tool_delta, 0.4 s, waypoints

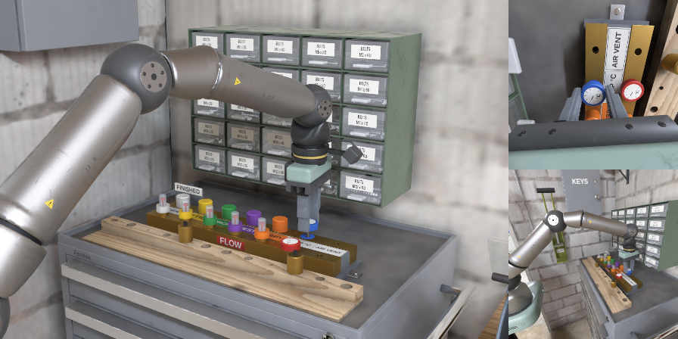R 103 432 1125, 1 100 1, -46 1 -89, 36. Camera 493, 0 28 96, 100 0 0

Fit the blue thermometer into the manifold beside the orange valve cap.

R500500522499500501497
